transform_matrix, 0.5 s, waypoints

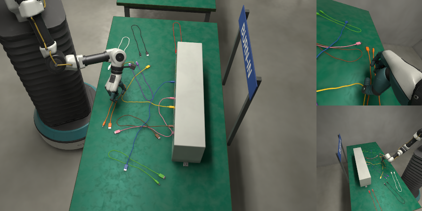R 296 -501 59, 17 -23 -96, -80 -60 0, 22, tips 16 21 106, 16 73 108, 6 43 74, -10 40 66, -22 39 59. Base. Camera 108 -1443 1344, 23 53 -82, 93 -36 3
matrix: 0.570 -0.803 0.173 0.296 -0.768 -0.596 -0.234 -0.501 0.291 0.001 -0.957 0.059; gripper: 0.022; thumb: 0.016 0.021 0.106; index: 0.016 0.073 0.108; middle: 0.006 0.043 0.074; ring: -0.010 0.040 0.066; little: -0.022 0.039 0.059
base: 0.000 0.000 0.000

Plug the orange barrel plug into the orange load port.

matrix: 0.570 -0.804 0.172 0.296 -0.769 -0.595 -0.234 -0.501 0.290 0.002 -0.957 0.059; index: 0.016 0.072 0.108; ring: -0.010 0.041 0.065; little: -0.021 0.039 0.060
base: -0.001 0.033 -0.113
